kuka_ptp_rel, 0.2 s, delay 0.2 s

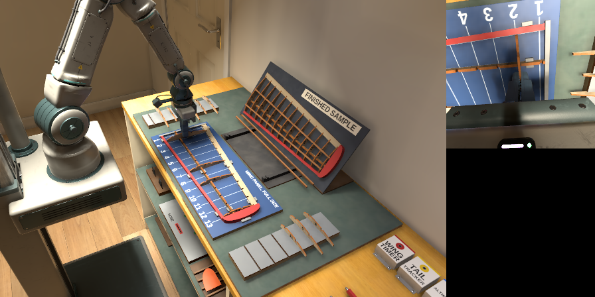R joints -18 26 -10 130 10 24 0, 436 58 50, 1 0 -100, 1 100 0, 2. Torso joints 540. Base. Camera 66 -926 801, 37 69 -62, 89 -46 2

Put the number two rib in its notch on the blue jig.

PTP_REL {A1 0.04, A2 0.09, A3 0.13, A4 0.13, A5 -0.21, A6 -0.36, A7 -0.39}
GRIP(0.0)
